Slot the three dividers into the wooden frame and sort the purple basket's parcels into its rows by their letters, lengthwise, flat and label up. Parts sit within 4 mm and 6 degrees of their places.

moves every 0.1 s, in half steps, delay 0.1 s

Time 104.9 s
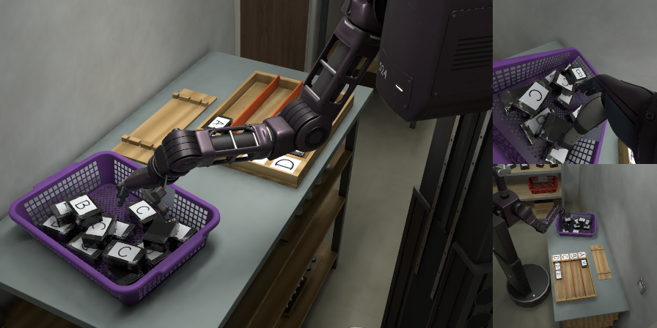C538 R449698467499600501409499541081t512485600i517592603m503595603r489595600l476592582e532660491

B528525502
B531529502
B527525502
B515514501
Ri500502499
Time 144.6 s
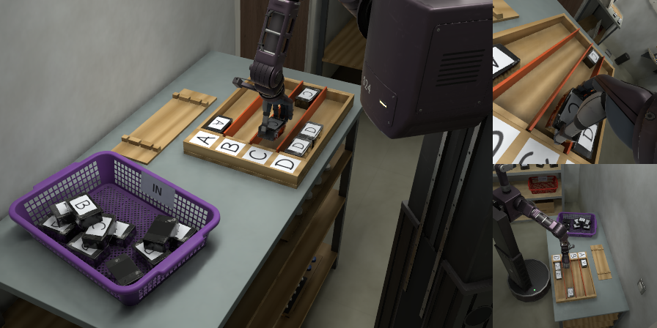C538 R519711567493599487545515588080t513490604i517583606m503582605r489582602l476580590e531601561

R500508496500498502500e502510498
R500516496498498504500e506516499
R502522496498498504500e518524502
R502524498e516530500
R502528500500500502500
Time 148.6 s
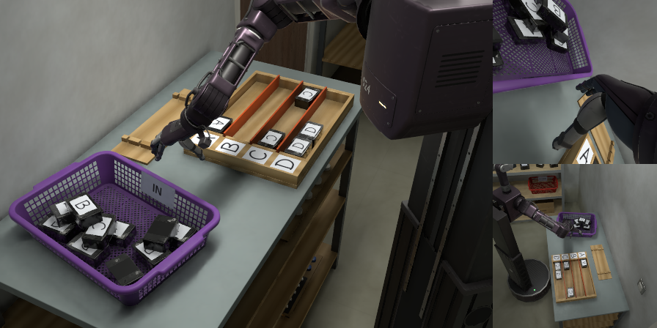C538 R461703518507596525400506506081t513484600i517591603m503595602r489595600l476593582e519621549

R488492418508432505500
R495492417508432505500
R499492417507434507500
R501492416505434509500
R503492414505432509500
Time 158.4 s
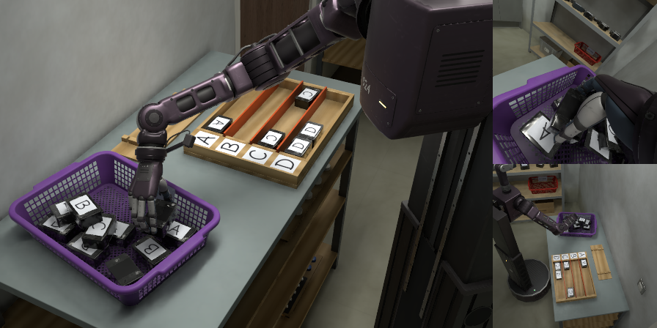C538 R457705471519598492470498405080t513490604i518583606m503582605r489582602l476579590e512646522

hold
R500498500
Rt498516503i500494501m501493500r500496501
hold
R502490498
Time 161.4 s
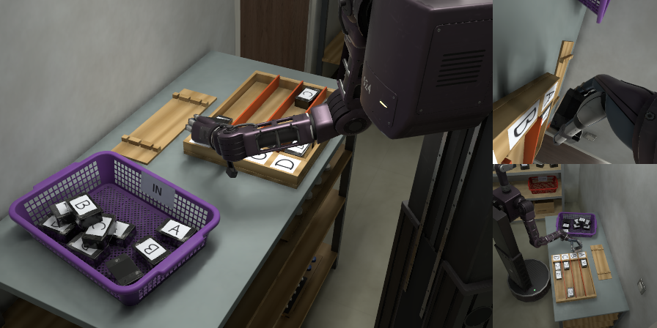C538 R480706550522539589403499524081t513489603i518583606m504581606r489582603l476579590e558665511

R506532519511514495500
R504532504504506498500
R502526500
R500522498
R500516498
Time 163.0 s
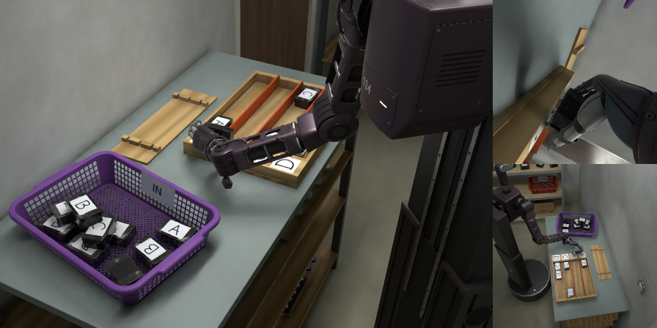C538 R481714554531532590405500532081t513486602i518585605m503586605r489586602l476582589e549666506

Rt500499499i500508496r500508497l500509494
Rt502502501i500505497
R500498498494500501500t501502501
R502494500483500504500r501500500
R504492502467500511500t501500500
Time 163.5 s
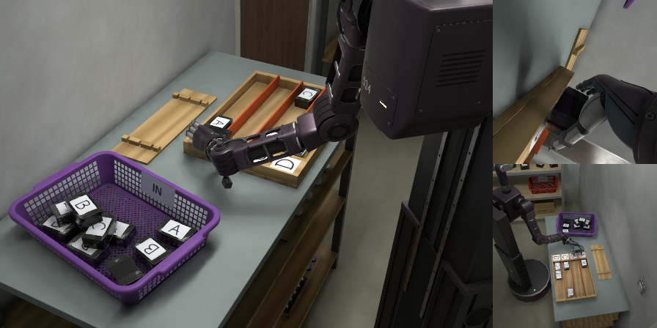C538 R481714554530534589405500532081t514483600i518593603m503596602r489596599l476593582e549666506

R504488504454500515500t499500500
R504486504446500518500
R501484506442500520500i500504498
R501486506439500522500t499500500
R501488506439500522500
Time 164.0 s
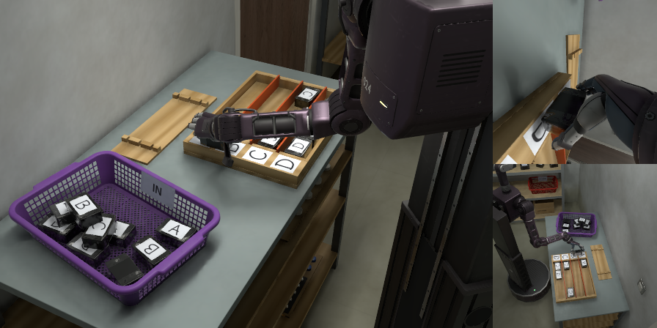C538 R481712555524570568405501532081t513484600i518593602m503596602r490596599l476593582e557665510

R503490506439500522500
R503490506439500522500
R503492506440500520500
R503492506438500520500
R503496506438500520500
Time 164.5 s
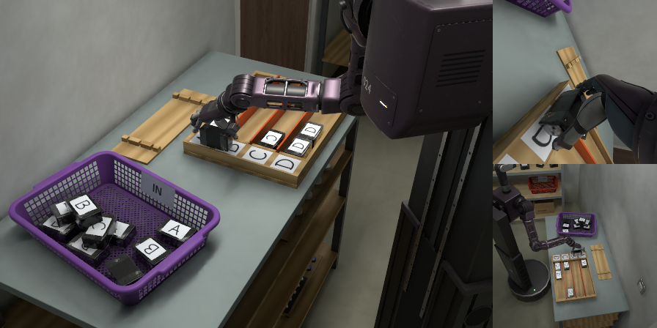C538 R481711556509596527405500532081t513484600i518594602m503596602r490596599l476593582e564660522

R503496506437500522500
R503498506442500520500
R501498506444502520500
R501498506454502515500
R500498504465502512500
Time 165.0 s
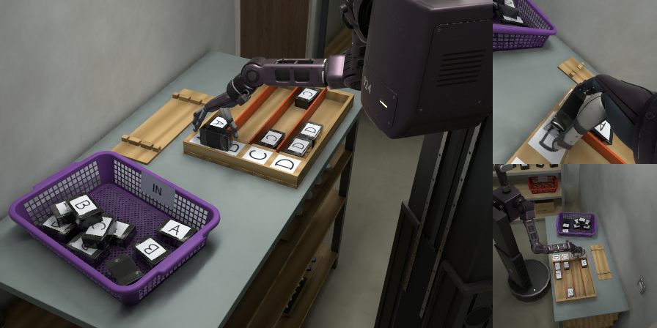C538 R482711556494598480405500532081t513484600i518594602m503596602r490596599l476593582e567652534

R500498500479500508500
hold
hold
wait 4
R498500496
hold
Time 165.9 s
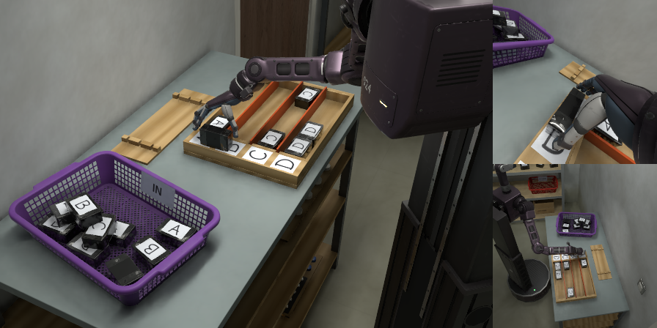C538 R482710557489594468405500532081t513484600i518594602m503596602r490596599l476593582e566650536

R498500496
R498500496
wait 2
R498498496500506500500
R499498492500512500500
R499498490500514500500
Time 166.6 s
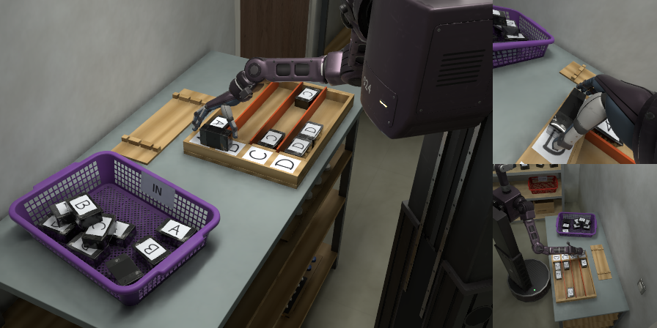C538 R481711556489594468406500533081t513484600i518594602m503596602r490596599l476593582e566651536

R499498492500514500500
R499498494
hold
hold
hold
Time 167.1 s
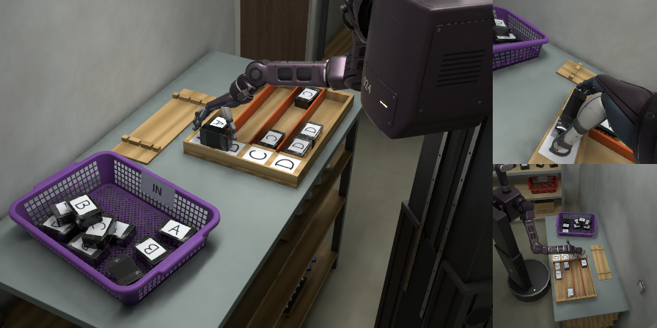C538 R481711555486594469409500541081t513484600i518594602m503596602r490596599l476593582e568652534

hold
R500500498500502500500t500505503i500490503m500496503r500495503l500495504
hold
Rt500506503m500495503r500495503
Rt500502501i500502500m500494502r500494501l500495503
Ri500503499m500494501r500494500
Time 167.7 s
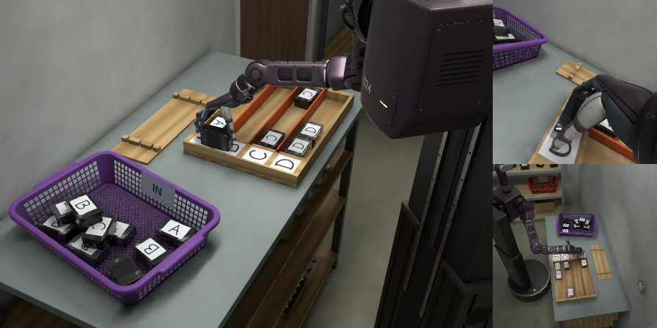C538 R481710555486594469409500542081t513485602i518585606m503591605r490591602l476588585e568652533

Rm500495500
Rm500496500r500495500
Rm500495500r500495500
Rm500495500r500495500
Rm500495500r499495500l500503498
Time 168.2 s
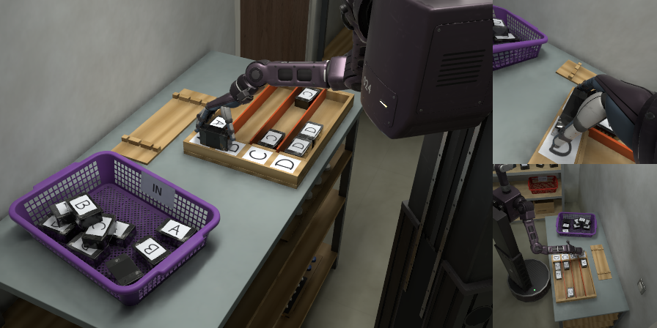C538 R481711555486594469409500542081t513487602i518588605m504583605r490581602l476585587e568652533

Rt500506502i500496501m500499500r499498500
Rt500512504i500493502m500499500l500503498
Rt500518504i500491502m500497500l500502499
Rt500517504i500492502m500495500l500502499
Rm500494500
Rt499514503i499492502l500499501
R498496498508500497500i499491502l500498501
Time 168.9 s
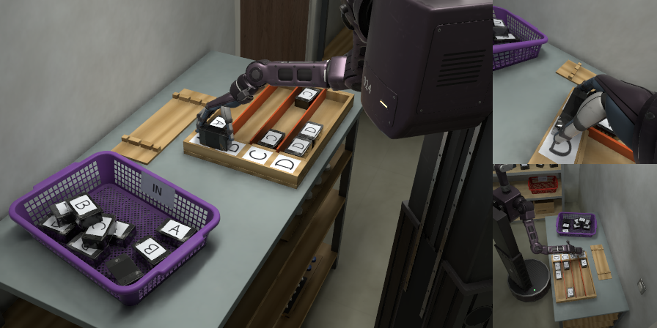C538 R481710555486594469409500542081t513490604i518585605m503583605r489579602l476590584e568652533

R498494498517498492500
R496490496530498487500
R496490496540496482500l500502499
R495490491548496479500
R495496489550496479500
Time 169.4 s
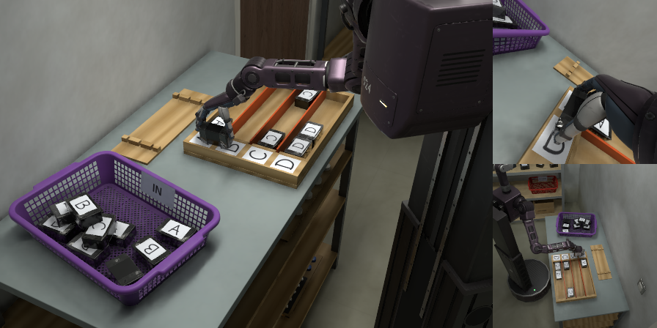C538 R481709555495599488408500540081t512491604i517585606m503583605r489579602l476589585e568653532

R495500487552496479500l500499501
R495502487552496479500
R495504487553496477500
R497508490553496477500
R497510490552496479500
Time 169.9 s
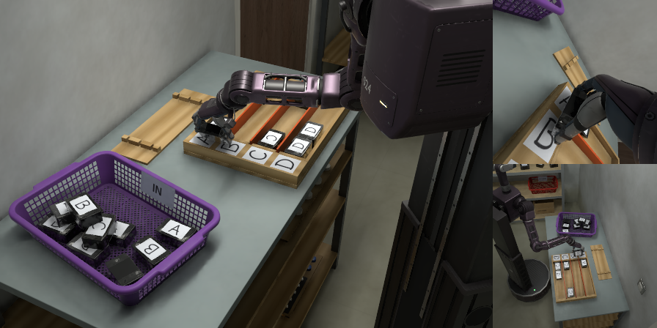C538 R481710554513593533407500537081t512491604i517585606m503583605r489579602l476589585e563660523

R497512490554496480500
R497514490554496480500
R499518492554496480500
R499522492552496481500
R499524492550496481500
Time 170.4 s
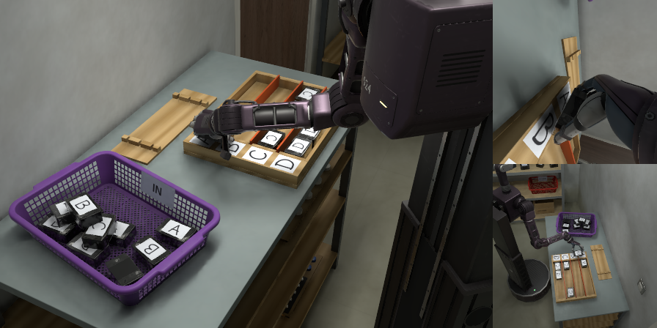C538 R480712554524571566406500535081t512491604i517585606m503583605r489579602l476589585e558663515

R499520494542496486500t500513503l500499501
R498516496531496489500
R500510496517498494500
hold
hold
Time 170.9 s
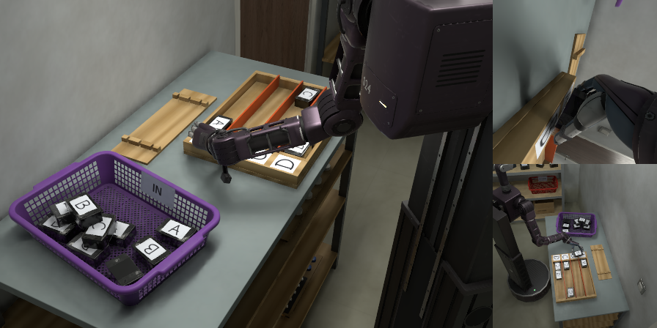C538 R480716553528549582405500532081t512490603i517585606m503583605r489579602l476588586e552665510

hold
hold
hold
R502500500
R502500502
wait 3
